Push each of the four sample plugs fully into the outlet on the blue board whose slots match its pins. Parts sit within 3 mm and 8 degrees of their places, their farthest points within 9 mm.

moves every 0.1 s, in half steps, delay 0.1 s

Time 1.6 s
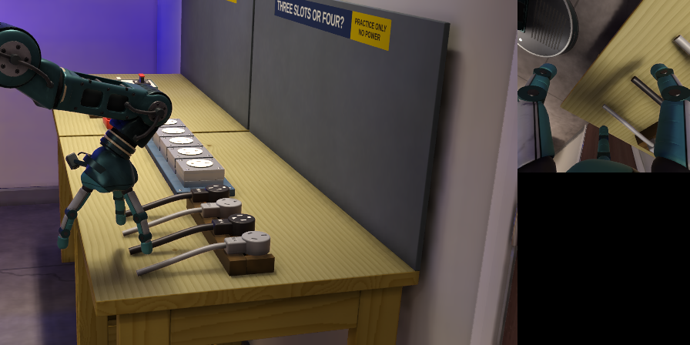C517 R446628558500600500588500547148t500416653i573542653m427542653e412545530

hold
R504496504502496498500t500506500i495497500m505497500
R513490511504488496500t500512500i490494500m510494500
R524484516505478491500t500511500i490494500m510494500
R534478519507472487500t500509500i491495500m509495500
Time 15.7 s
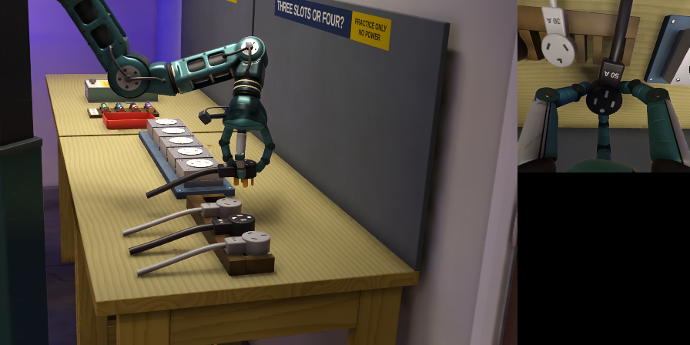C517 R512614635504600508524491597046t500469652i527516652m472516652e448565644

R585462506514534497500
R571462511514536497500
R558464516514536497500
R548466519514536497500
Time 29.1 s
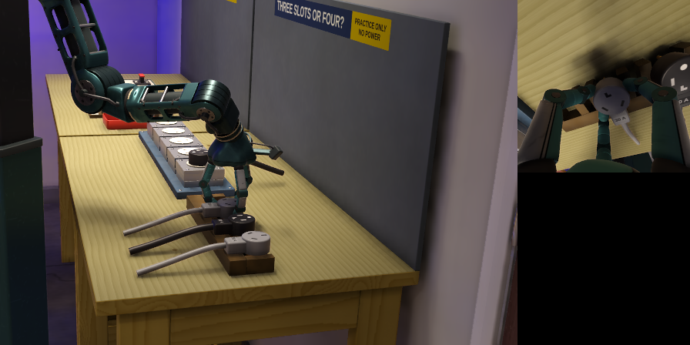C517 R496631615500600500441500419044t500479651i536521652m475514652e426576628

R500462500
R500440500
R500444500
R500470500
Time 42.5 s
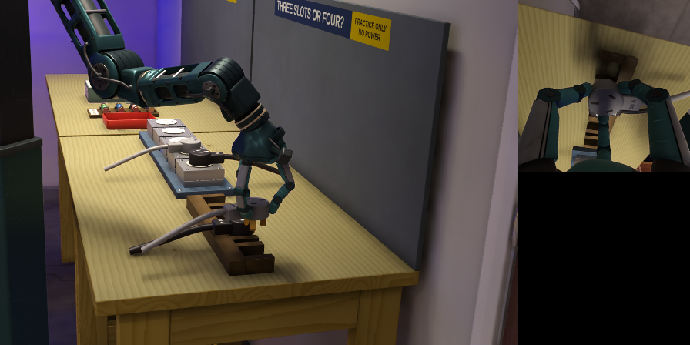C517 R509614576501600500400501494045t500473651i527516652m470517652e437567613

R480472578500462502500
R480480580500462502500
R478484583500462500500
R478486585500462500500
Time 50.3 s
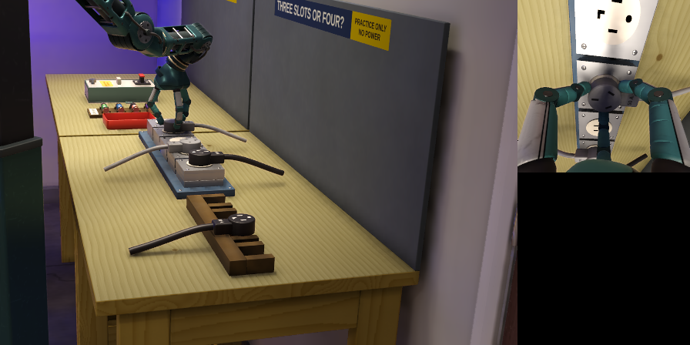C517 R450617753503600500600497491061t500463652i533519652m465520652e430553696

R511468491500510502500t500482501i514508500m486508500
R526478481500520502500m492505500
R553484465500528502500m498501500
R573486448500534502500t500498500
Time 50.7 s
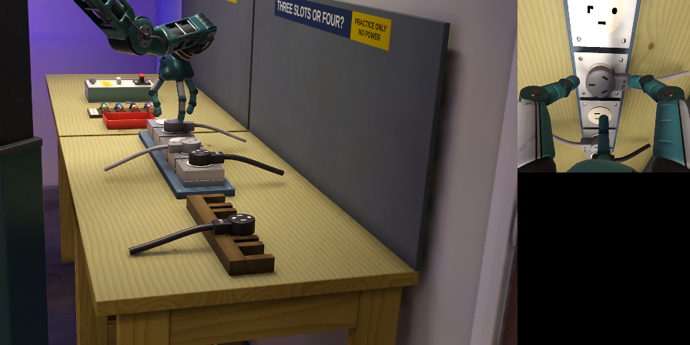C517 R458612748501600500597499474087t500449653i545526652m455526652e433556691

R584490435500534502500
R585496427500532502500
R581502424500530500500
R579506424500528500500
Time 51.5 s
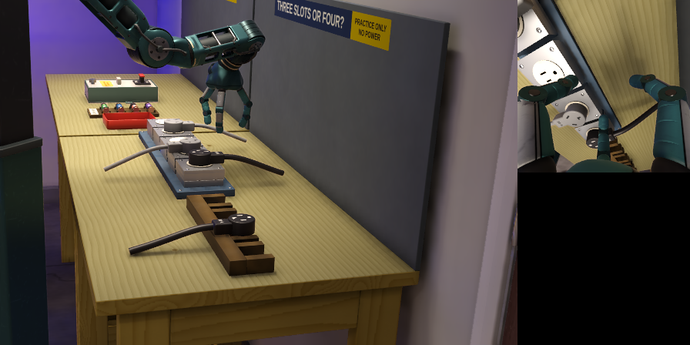C517 R492612713500600500576501435087t500448653i545526652m455526652e447558671

R565502411500524498500
R563500409498524498500
R557498406498522500500
R552498402498522500500
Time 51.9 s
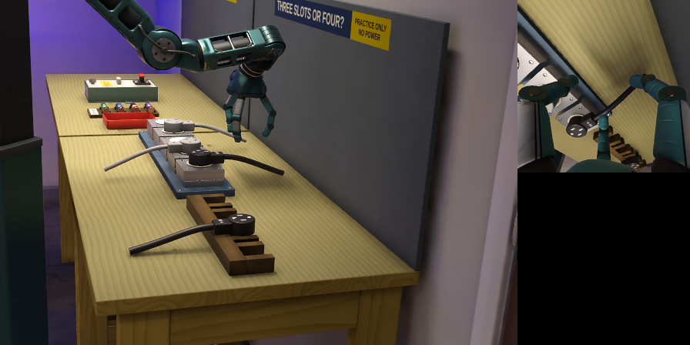C517 R504612696500600500565500424087t500448653i545526652m455526652e453557661

R546502401498522500500
R540504399498520500500
R534506394498520498500
R527508393498520498500
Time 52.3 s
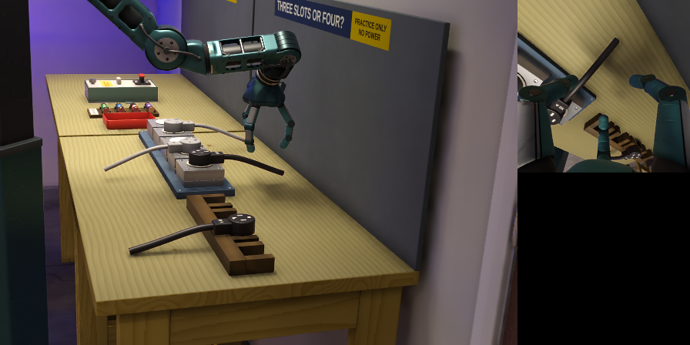C517 R514613673500600499552500415087t500448653i545526652m455526652e457556650

R517512392498518498500
R511514390498518498500
R505514391498518500500
R503514391498516500500
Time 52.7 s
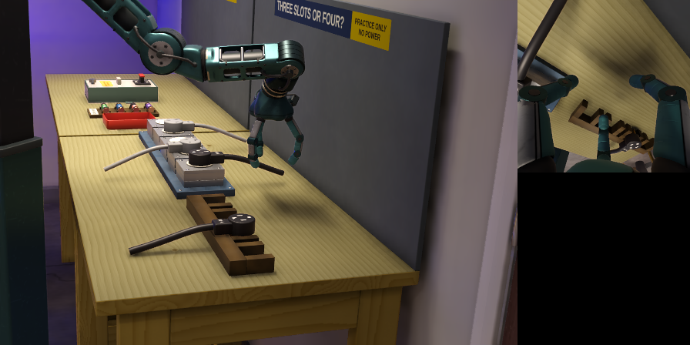C517 R517616649500600499539499408087t500448653i545526652m455526652e458556638

R497514392496516498500
R491514390496516498500
R487512391498516498500
R485510391498516498500
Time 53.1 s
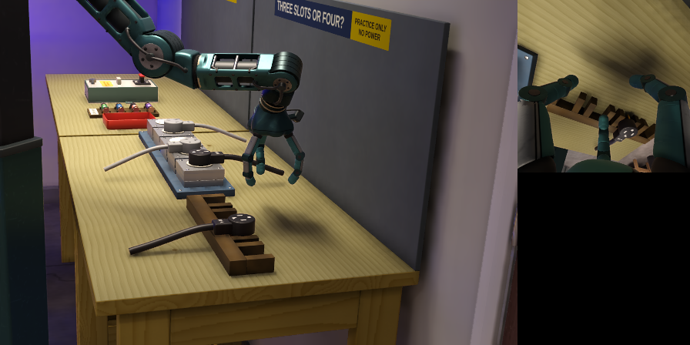C517 R515619625501600497528497404087t500448653i545526652m455526652e456556626

R479506394496514498500
R475502394496514498500
R471500392498514498500
R470498399498514498500
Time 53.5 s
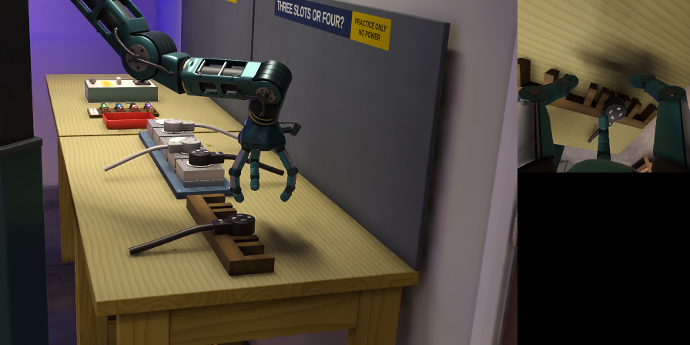C517 R510620601502600495517495402087t500448653i545526652m455526652e453555614

R471496416498512498500
R476496438498508498500
R487498467498504500500
hold
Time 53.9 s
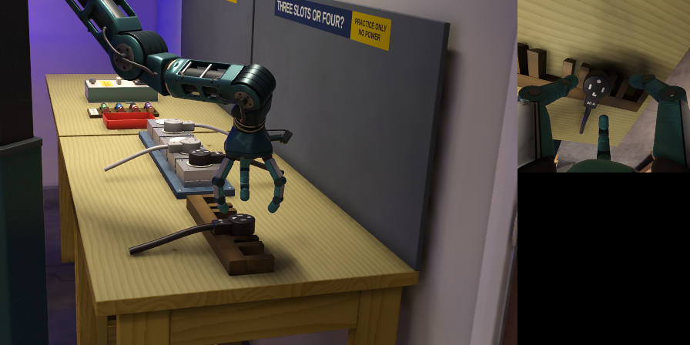C517 R505619587502600494511494401087t500448653i545526652m455526652e450554608

hold
hold
hold
R500518502
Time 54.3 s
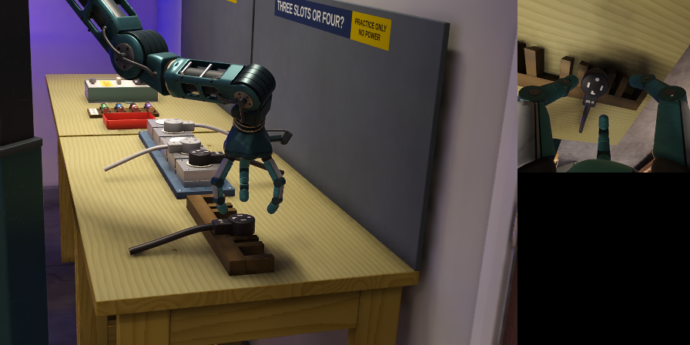C517 R505619587502600494511494401087t500448653i545526652m455526652e450554608

R500538502498500498500
R500544502
R500540502
R502528500
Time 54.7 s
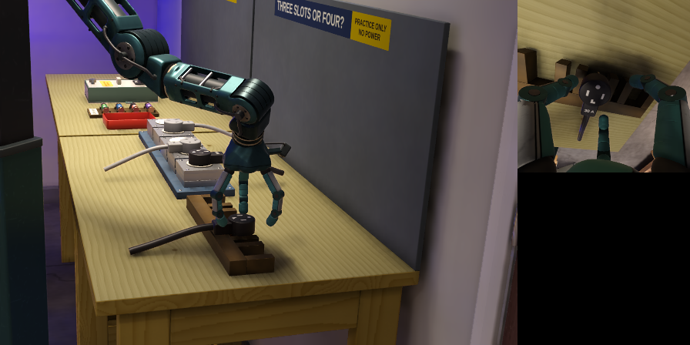C517 R505628587503600493511493401087t500448653i545526652m455526652e451553607

R500518500
R500508498
hold
hold
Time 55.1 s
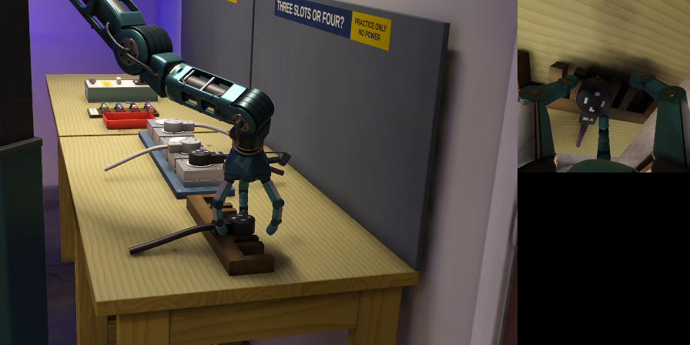C517 R505630587503600493511493401087t500448653i545526652m455526652e452551607

hold
Rt500505500i496497500m504497500
hold
Rt500505500m504497500
Rt500505500i496498500m504498500
Rt500505500i496498500m504498500
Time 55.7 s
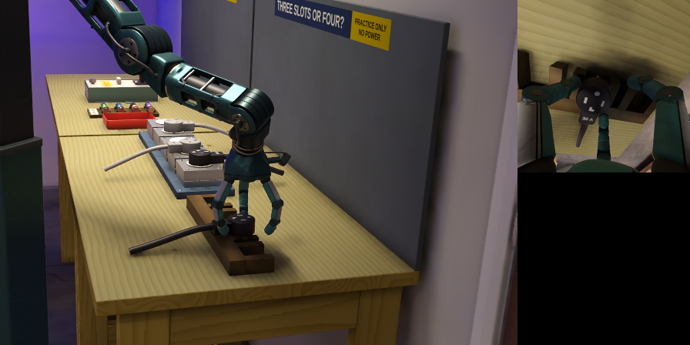C517 R505630587503600493511493401078t500453653i541524652m459524652e452551607

Rt500505500i496498500m504497500
Rt500499500i496498500m504497500
Ri496497500m504497500
Ri496497500m504497500
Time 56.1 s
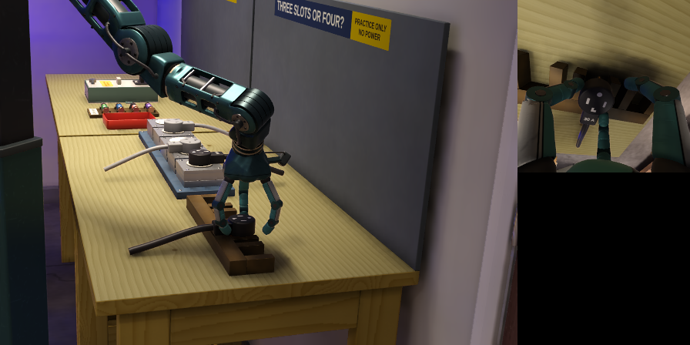C517 R505630587503600493511493401069t500456653i537521653m464521653e452551607

Ri496497500m504497500
Ri496497500m504497500
Ri496497500m505497500
Ri496497500
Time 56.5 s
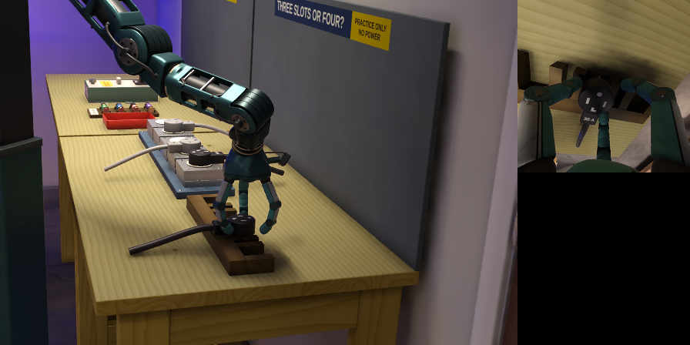C517 R505630587503600493511493401063t500455653i532518653m468519653e452551607

R500500502i496497500m505497500
Ri496497500m505497500
Ri496497500m505497500
Ri496497500m505497500
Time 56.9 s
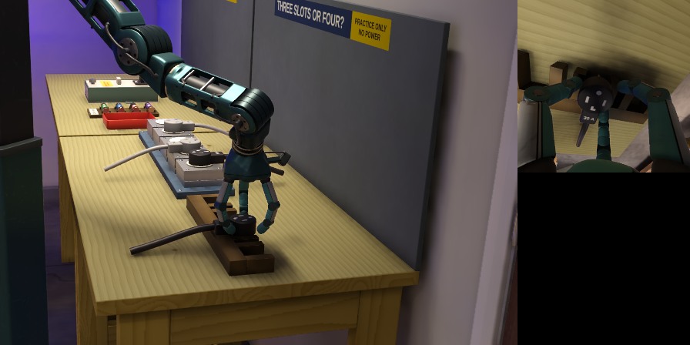C517 R505630587503600493511493401056t500454653i527516653m472516653e452552607

Ri496497500m506497499
Ri496497500m506496499
Ri496497500m506496499
Rt500501500i496497500
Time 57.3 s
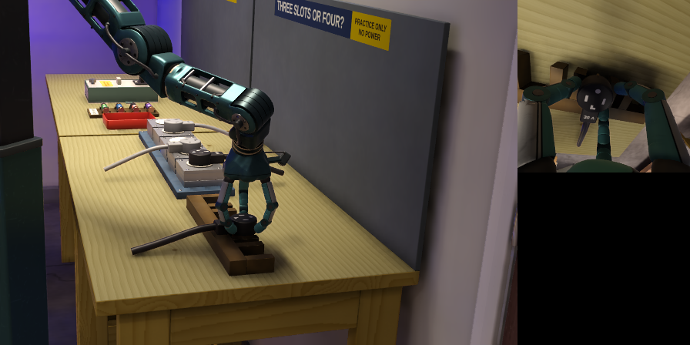C517 R505630587503600493511493401051t500453653i522513653m475514653e452552607

Rt500501500i495497500m506496499
Rt500501500i495497500m507496499
Ri499500500
Rt500501500m507496499
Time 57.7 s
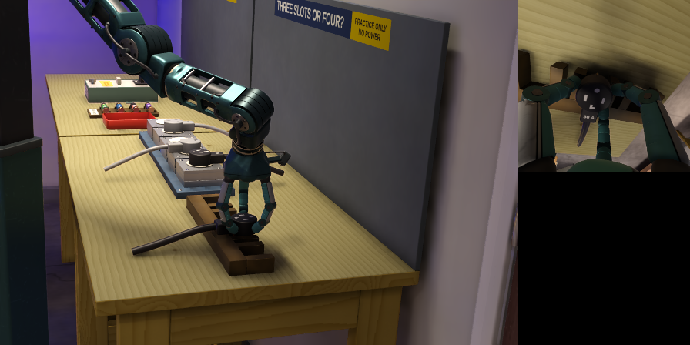C517 R505630587503600493511493401047t500452653i518511653m478513654e452551607

Rt500514497i484491491m517490491
Rt500528493i469482479m531482480
Rt500539486i461477467m540477467
R500494500i463478469m538478469
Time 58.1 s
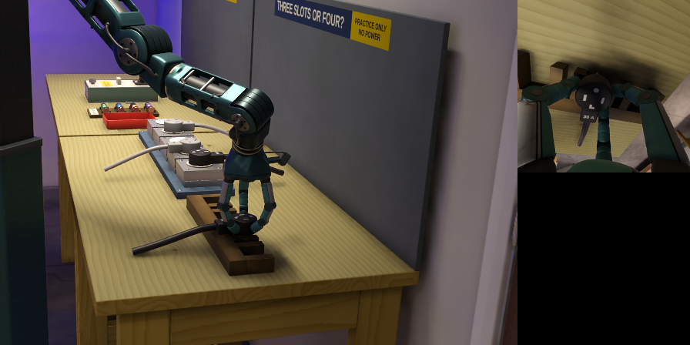C517 R505630587503600493511493401042t500453652i516509651m481511652e452551607

R500482500
R500462500i464479470
R500440500
R498444500
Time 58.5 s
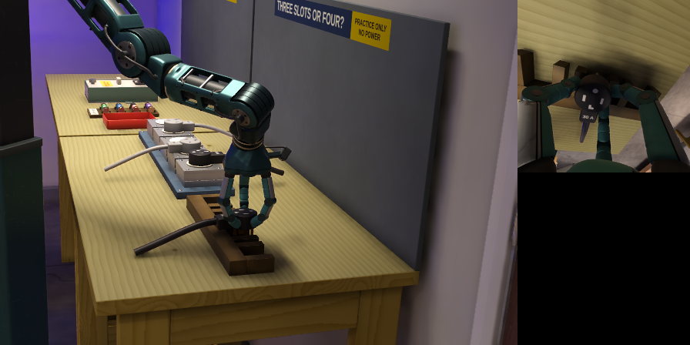C517 R506623587503600493511493401041t500453652i516509651m481511652e450555608

R498470500
hold
R500500500
R502498500500500502500i465478471m537478470
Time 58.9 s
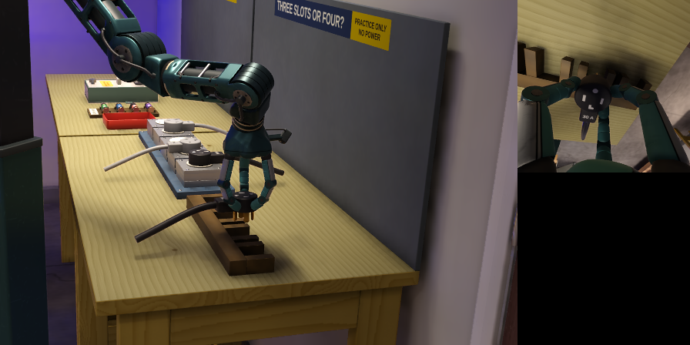C517 R505619587503600493511493401041t500453652i516509651m481511652e449555608

R500498500i465478471m537477470
Ri465478471m537477470
Ri465478471m537477470
Ri465478471m537477470
R505498514500502500500i465478471m537477470
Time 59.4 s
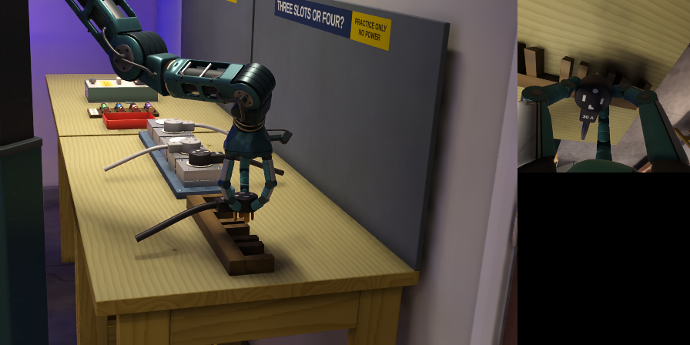C517 R505619587502600493511493401041t500453652i516509651m481511652e450555608

R514498539i465478471m537477470
R519498570500504500500i465477471m537477470
R520496595502504500500i465477471m537477470
R515494607502504500500i465477471m537477470
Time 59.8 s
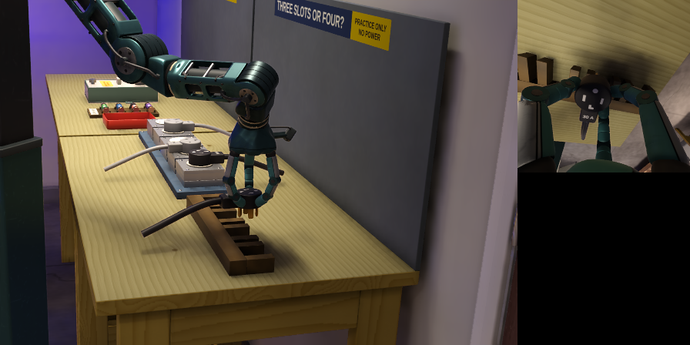C517 R509619601502600494508493401041t500453652i515509651m481511652e449559616

R507490608502504500500i466477471m537477470
R499486609502504500500i466477471m537477470
R491480607502504500500i466477471m537476470
R485478606i466477471m536476470
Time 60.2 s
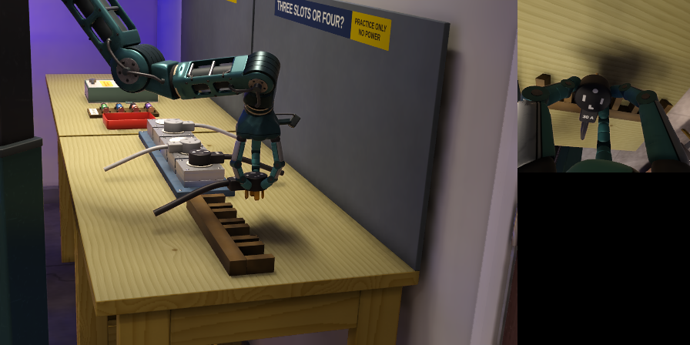C517 R510617622503600494505494400041t500453652i516509651m481511652e445566628

R480476604502502500500i466477471m536476469
R476472603i466477472m536476470
R472470601i466477472m536476470
R468470600502502502500i466477472m536476470
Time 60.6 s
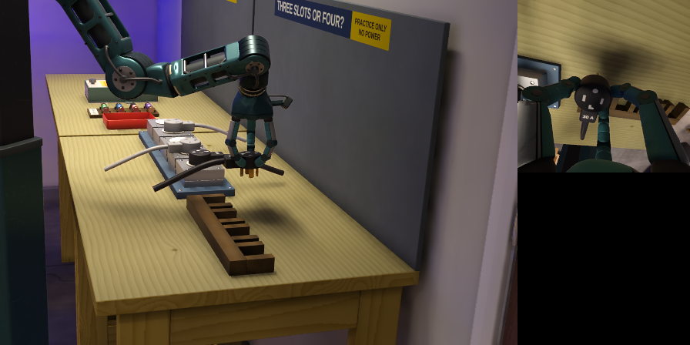C517 R505611645503600494504494400041t500453652i516509651m481511652e440570638

R466470598i466476472m536476470
R464470598502500502500i466476472m536476470
R460472599i466476472m536476470
R457476597i467476472m536476470
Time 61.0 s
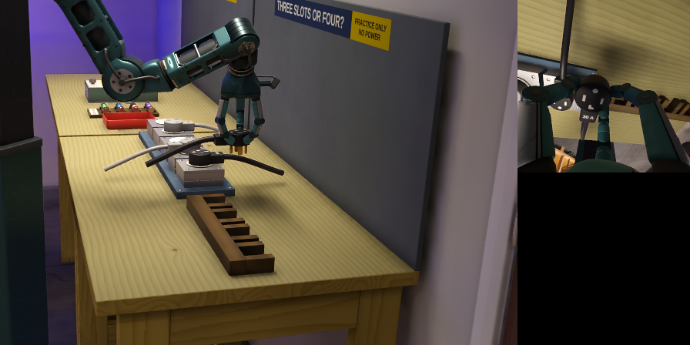C517 R497605667503600495503495400041t500453652i515509651m481511652e435573647

R453480597i467476472m536476470
R453484597i467476472m536476470
R453486597502500504500i467476472m536476470
R453488597i467476472m536476470
